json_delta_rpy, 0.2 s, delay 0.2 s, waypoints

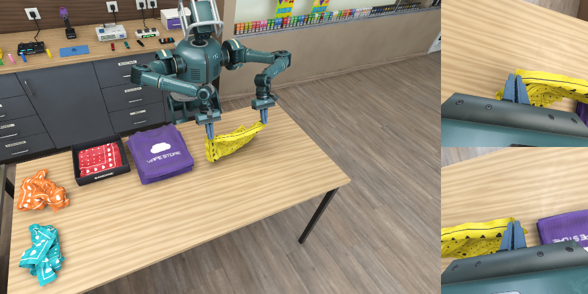R 563 -160 224, 41 -1 -91, -1 -100 1, 2. L 563 143 224, 42 -1 -91, -1 -100 1, 3. Base. Camera 1392 -560 1102, -61 34 -72, 43 90 6

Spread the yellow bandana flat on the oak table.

{"right": {"position": {"x": -75.6, "y": 0.5, "z": 85.7}, "rotation": {"roll": 0.0, "pitch": 0.3, "yaw": 0.1}, "grip": 0.00}, "left": {"position": {"x": -76.6, "y": 1.1, "z": 86.0}, "rotation": {"roll": 0.0, "pitch": 0.5, "yaw": 0.3}, "grip": 0.00}, "base": {"forward": 0.0, "left": 0.4, "turn_left": 0.0}}
